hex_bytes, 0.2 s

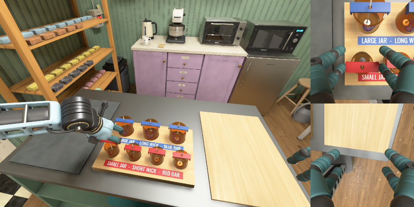R 371 314 160, 0 98 20, 100 0 0, 76, tips 19 -46 131, 19 46 131, -19 46 131, -19 -47 131. L -172 432 348, 7 90 43, 98 0 -18, 56, tips 19 37 131, 19 -36 131, -19 -38 131, -19 38 131. Base. Camera 546, 0 62 78, 100 0 0

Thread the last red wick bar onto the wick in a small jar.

8008008008008008005068008008008008008008008008008008008007C37FA86F8008008007D68008008008008008008008008008007F2800800800800
